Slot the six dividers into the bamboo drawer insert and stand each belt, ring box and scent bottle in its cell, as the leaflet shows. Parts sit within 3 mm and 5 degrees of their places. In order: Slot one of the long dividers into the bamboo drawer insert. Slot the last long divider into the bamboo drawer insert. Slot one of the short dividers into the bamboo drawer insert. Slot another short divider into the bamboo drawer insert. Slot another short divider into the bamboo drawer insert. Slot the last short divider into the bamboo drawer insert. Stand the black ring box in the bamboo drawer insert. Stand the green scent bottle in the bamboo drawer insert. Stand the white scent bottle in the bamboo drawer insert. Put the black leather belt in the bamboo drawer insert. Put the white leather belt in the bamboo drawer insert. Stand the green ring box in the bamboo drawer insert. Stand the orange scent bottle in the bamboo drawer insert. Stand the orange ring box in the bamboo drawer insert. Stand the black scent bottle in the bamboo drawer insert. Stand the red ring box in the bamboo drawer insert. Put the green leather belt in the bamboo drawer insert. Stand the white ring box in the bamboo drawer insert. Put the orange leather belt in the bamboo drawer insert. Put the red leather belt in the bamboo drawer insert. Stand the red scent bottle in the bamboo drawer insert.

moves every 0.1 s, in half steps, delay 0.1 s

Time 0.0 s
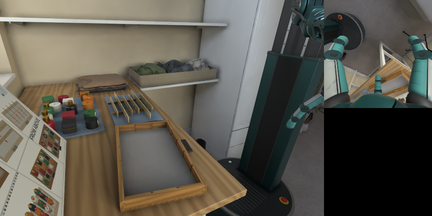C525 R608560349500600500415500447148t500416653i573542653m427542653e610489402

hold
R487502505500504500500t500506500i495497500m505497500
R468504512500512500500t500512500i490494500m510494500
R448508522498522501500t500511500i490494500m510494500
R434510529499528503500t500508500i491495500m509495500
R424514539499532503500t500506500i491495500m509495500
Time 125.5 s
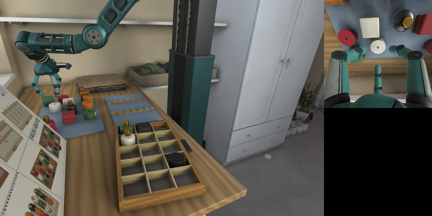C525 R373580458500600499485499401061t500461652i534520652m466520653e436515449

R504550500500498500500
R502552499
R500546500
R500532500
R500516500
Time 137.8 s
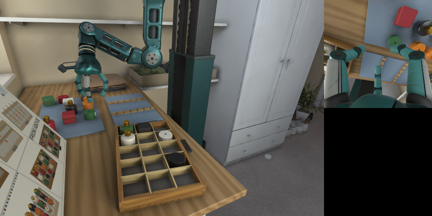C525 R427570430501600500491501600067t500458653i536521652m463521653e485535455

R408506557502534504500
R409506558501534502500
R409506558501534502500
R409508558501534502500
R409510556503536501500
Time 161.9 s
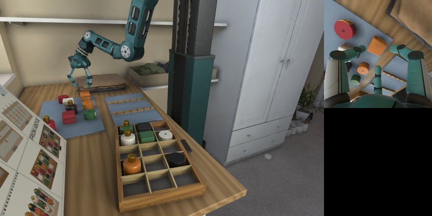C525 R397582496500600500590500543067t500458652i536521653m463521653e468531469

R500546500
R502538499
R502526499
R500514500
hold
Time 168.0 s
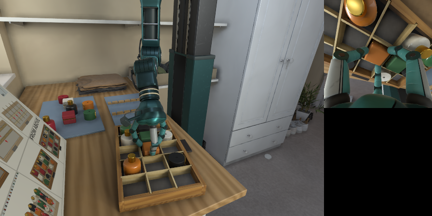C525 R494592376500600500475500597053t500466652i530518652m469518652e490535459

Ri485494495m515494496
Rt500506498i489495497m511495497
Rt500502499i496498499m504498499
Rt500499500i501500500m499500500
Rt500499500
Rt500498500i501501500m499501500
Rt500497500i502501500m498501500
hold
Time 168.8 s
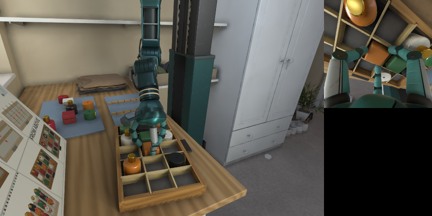C525 R494592376500600500475500597058t500463652i532519652m467519652e490535459

hold
R500496500t500499500i501501500
R500480500
R500462500t500502500i498499500m502499500
R496444502500502500500t500507500i493496500m507496500
R488434508500504500500t500511500i490494500m510494500
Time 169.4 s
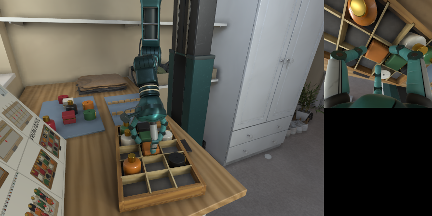C525 R494587376500600500475500597060t500462652i533519652m467519652e490535459

R458440524500512500500t500511500i490494500m510494500
R431456540503518501500t500500501i498499500m501499500
R416470550503522501500t500504499i494496498m506496498
R411478555501522502500t500504500i497498500m504498500
R410486558500518500500t500503499i497498499m503498499
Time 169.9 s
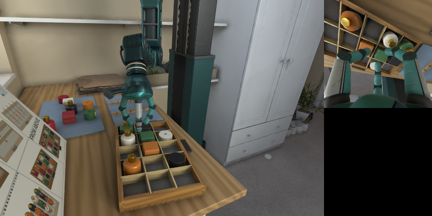C525 R479574385500600500489500599036t500473652i522513652m477513651e493534465

R411490559501514502500t500506498i493496497m507496497
R412494561501512502500t500499500i501500500m499500500
R412498561501510502500t500502500i497498500m503498500
R413502563503508501500t500498502i503502503m497501503
R413502563503508501500t500501500i499499500m501499500
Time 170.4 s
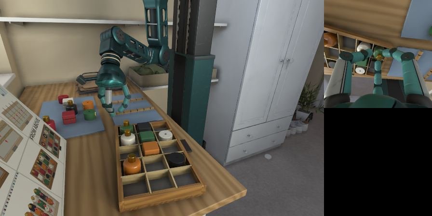C525 R456572401500600499501501600027t500477651i519511651m481511651e499534464

R415504562t500506498i493496497m507496497
R415504562501504502500t500500501i501501500m499501500
R414506565501504502500
R415506566503504501500i505503502
R417506565503504501500t500499500m498501501
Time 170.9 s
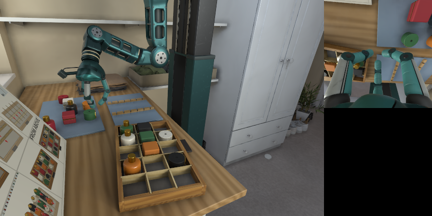C525 R434573418500600499506501600028t500477653i519511652m481511652e493535457

R417506565503504501500
R417508565
R417510565501502502500
R419512566501504502500
R424512566
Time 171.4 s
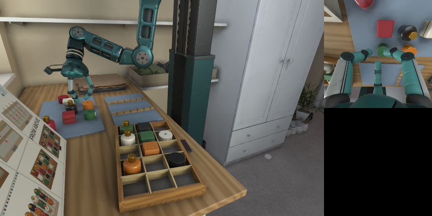C525 R415575434500600500508500600031t500476652i521512652m479512652e480534455

R435512561
R445514551
R461516538502502499500
R473516525
R488510511
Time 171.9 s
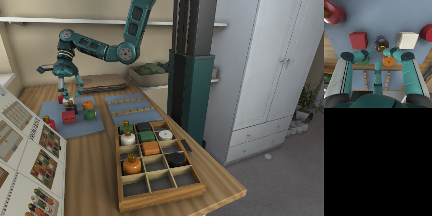C525 R398579449500600500510500599031t500476652i521512652m479512652e464531459

R495504503
hold
hold
R502516499
R501532497
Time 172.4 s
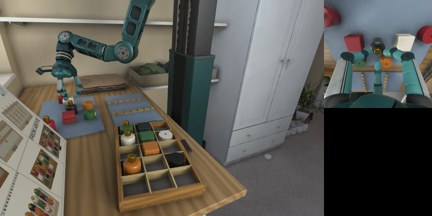C525 R397580450500600500510500599031t500476652i521512652m479512652e464531459

R501534497
R500526500
R500514500
hold
R500500500
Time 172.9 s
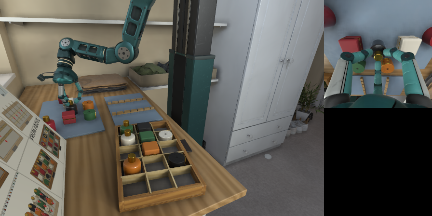C525 R397587450500600500510500599031t500476652i521512652m479512652e464531459

Rt500503500i498499500m502499500
Rt500505500i496498500m504498500
Rt500505500
Rt500505500i496498500m504498500
Rt500505500i496498500m504498500
Rt500501500i496498500m504498500
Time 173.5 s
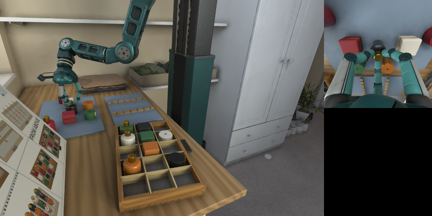C525 R397587450500600500510500599019t500483653i516509653m484509652e464531459

Rt500499500i501500500m504498500
Rt500504498i496498498m503498498
Rt500508497i492495496m507496496
Rt500508497i491495496
R500496500
R500482500
R500466500
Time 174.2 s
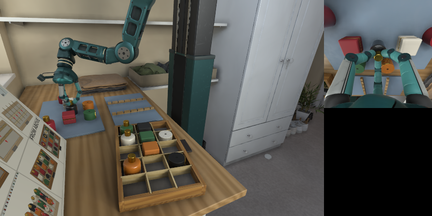C525 R397587450500600500510500599017t500484652i515509652m486508652e464531459

R503446496
R512436489t500507497i492495496m507496496
R536444466500498500500t500508496i491494495m508495495
R561460444t500509496i490493494m509494495
R576472429i489493494m510494495
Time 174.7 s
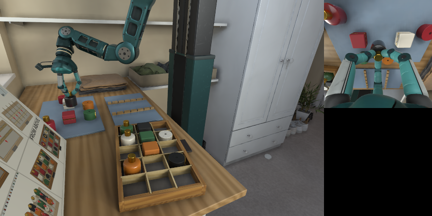C525 R400574447500600500510500600017t500484652i515509652m486508652e466531458

R579480426
R575486423500498500500
R571492420
R571496419497496499500
R571498416
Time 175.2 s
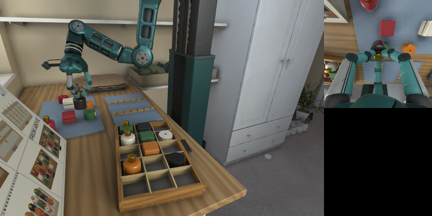C525 R421569424499600501508499600016t500484652i515509652m486508652e485535454

R570500417497496499500
R571502419
R574502421499496498500
R578502424
R579502426498496501500
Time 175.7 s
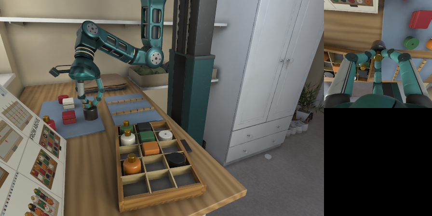C525 R438569405500600501505499600016t500484652i515509652m486508652e491535456

R580504429498496501500
R583504430497496499500
R584504432499496498500
R584504432499494498500
R583506435499494498500
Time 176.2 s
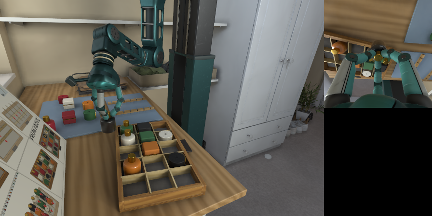C525 R460570386499600501502499600016t500484652i515509652m486508652e491535457

R573510442497496499500i490493494
R561514453497496499500i490493494
R538522469i490492494
R519530485499498498500i490492495
R506522495i490492495
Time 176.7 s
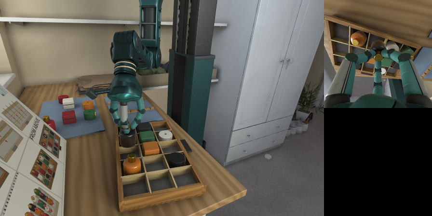C525 R477575372499600500497500600016t500484652i515509652m486508652e489535451

Ri490492495
Ri490492494
Ri490492494
R500500500i490492494
R500514500i490492494
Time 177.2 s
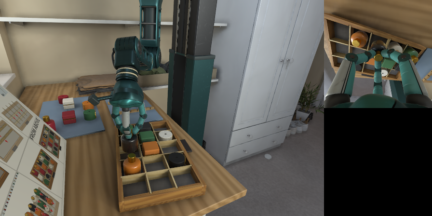C525 R478576371500600500497500600016t500484652i515509652m486508652e489535452

R497528499i490492494
R498538501i490492494
R500538500i490492494
R500532500i490492494
R500522500i490492494m509494495
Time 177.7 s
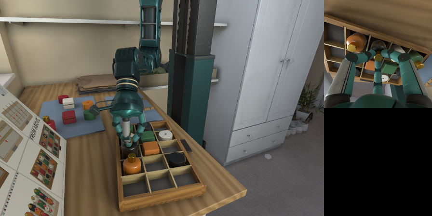C525 R478585371500600500497500600016t500484652i515509652m486508652e490535453

R500510500i490492494
Ri490492494
Ri490492494
Ri490492494
R500500500t500507497i493494496m507495496
Rt500502499i497498499m502498499
Rt500499500i501500500m499500500
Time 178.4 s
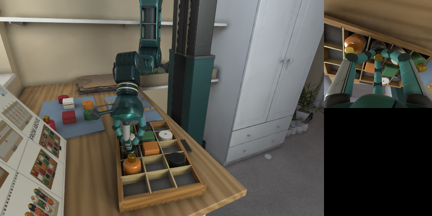C525 R478587371500600500497500600017t500484652i515509652m486508652e490535453

Rt500499500m499501500
Rt500498500i501501500m499501500
Rt500498500i502501500m498501500
Rt500497500i503501500m498501500
Ri501501500
Rt500498500
hold
R500496500m499501500
R500482500
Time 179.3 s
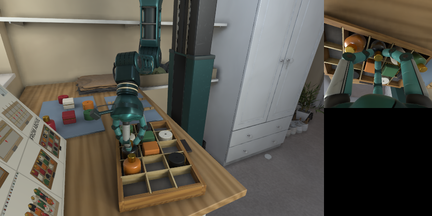C525 R478587371500600500497500600026t500479653i519511652m482510652e490535453

R498462501
R496444502
R490434507500504500500t500497500i502501500m498501500
R464442526502516499500t500492500i507504500m493504500
R437458544503528501500t500487500i512507500m489507500
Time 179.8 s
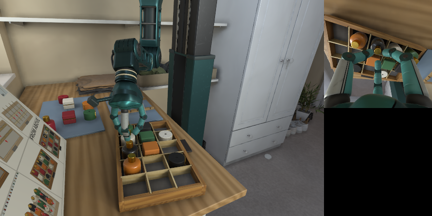C525 R477576372500600499498501600027t500478653i519511652m481511652e489535452

R423474556503534501500t500484500i515509500m486508500
R420484559500536500500t500487500i512507500m488507500
R421494561500536500500
R420502564501534502500
R421508565501534502500
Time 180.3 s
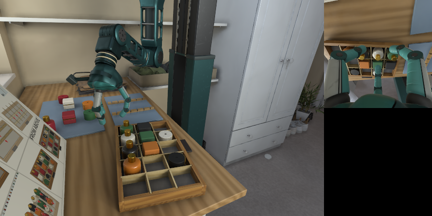C525 R456569387501600499530500595067t500458653i536521653m464521652e492535458

R419514566501536502500
R422518567503536501500
R423522569503534501500
R423524569501534502500
R423524569501534502500
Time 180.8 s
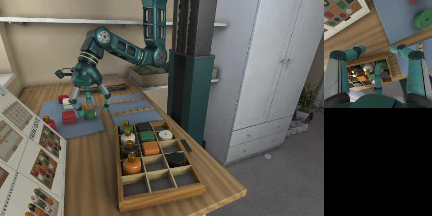C525 R436573405501600500558500581068t500458653i537521653m463521652e495535459

R422522567502534504500
R421522565504534503500
R419520562503534501500
R421514556501534502500
R430510547501532502500
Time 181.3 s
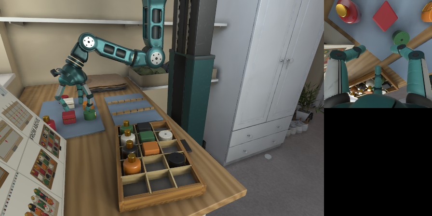C525 R416578423501600500581499559068t500458653i537521653m463521652e489535455

R441508537501526502500
R452504529501520502500
R465502520501514502500
R481502512501508502500
hold
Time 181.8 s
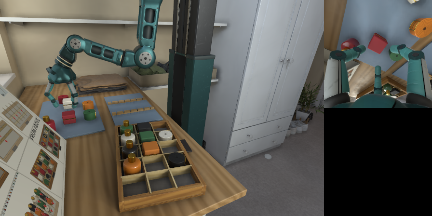C525 R403580431500600500590500543068t500458653i537521653m463521652e482535454

hold
hold
R502516499
R500534500
R501546502
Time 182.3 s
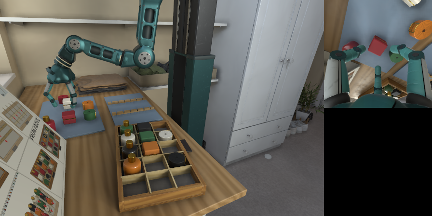C525 R403581431500600500591500542068t500458653i537521653m463521652e482535454

R501546502
R501538502
R500526500
R500514500
hold
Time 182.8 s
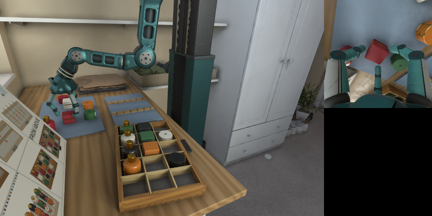C525 R403591432500600500591500542068t500458653i537521653m463521652e483535454

hold
Rt500503500i497499500m502499500
Rt500509500i493496500m507496500
Rt500506500i496498500m504497500
Rt500505499i494497499m506497499
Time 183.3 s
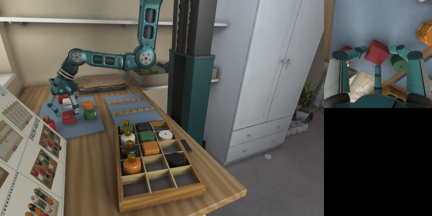C525 R403592432500600500591500542058t500463653i533519653m467519652e483535454

Rt500507498i489494497m510494497
Rt500511496i485491495m515491495
R500496500t500510497
R500482500
R499466498
R502448495
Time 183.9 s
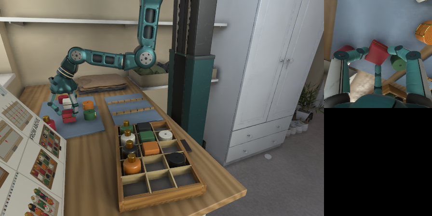C525 R403588432500600500591500542053t500466652i531518652m469518652e483535454

R509438486500496500500
R532448461502484499500
R554466434501472497500
R567480420499464498500
R569484420500462500500
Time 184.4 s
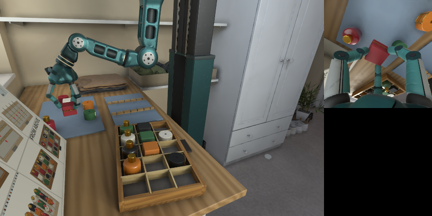C525 R412577419500600501582500557053t500466652i531518652m469518652e486535454

R572484422500462500500
R576484425499462498500
R580482427499464498500
R581480431499464498500
R584480432499462498500
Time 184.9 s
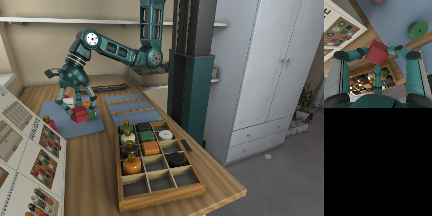C525 R430573401499600501561500579053t500466652i531518652m469518652e489535455

R585480434499462498500
R587482437499464498500
R590486438498464496500
R590490440498462496500
R591494442499462498500
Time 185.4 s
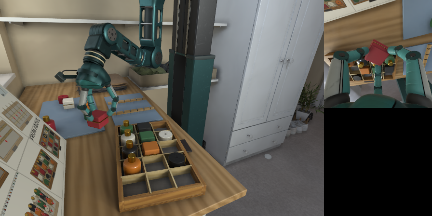C525 R453568384499600501531499595053t500466652i531518652m469518652e489535454

R594498442499464498500
R595504444499464498500
R597508448499464498500
R596514450499466498500
R595518453499468498500
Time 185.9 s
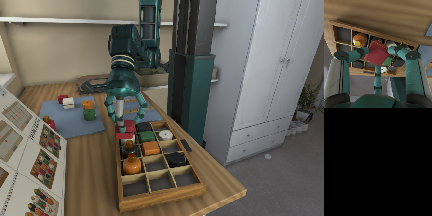C525 R480569369499600501496499600053t500466652i531518652m469518652e489534447

R593524454499470498500
R581532461499474498500
R562540468499482498500
R536542482497490499500
R512540494
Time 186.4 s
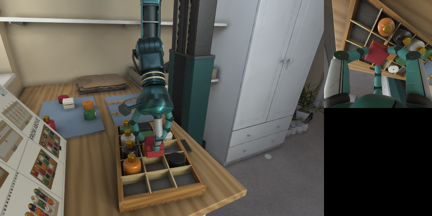C525 R498577360499600501476499597053t500466652i531518652m469518652e491534441

R500526500
R498510501499500498500
hold
hold
R500514500
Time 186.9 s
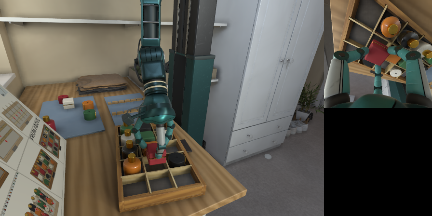C525 R498581359499600500475500597053t500466652i531518652m469518652e491534442

R498530501
R496540502
R497540499
R498534501
R500524500
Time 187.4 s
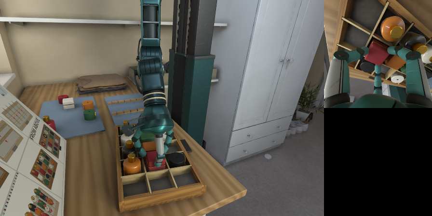C525 R498590359499600500475500597053t500466652i531518652m469518652e491534442

R500512500
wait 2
Rt500506499i489495497m511494497
Rt500502499i496498499m504498499
Rt500499500i501500500m499500500
Rt500499500i501501500m499501500
Rt500498500i501501500m499501500
Rt500498500i502501500m498501500
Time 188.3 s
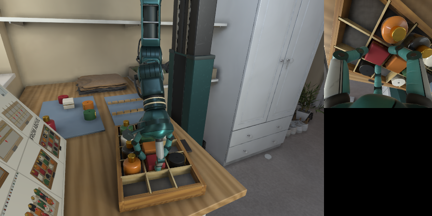C525 R498592359499600500475500597058t500464652i533519652m467519652e491534442

Rt500498500i502501500m498501500
hold
R500498500t500498500
R500482500t500498500
R500462500t500499500m501500500
R497442504
R490432512
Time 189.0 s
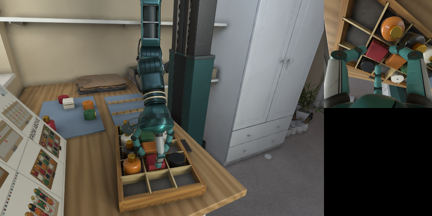C525 R498585360499600500475500597062t500461652i534520652m466520652e491534443

R468440534500504500500
R449454558500508500500
R437466573502510499500
R432472578502510499500
R429482577503508501500
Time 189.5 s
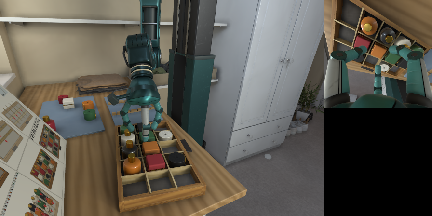C525 R485573374500600499482501598062t500461652i534520652m466520652e490535454

R429492575501506502500
R426498574
R423502573
R424508571
R424512571503502501500
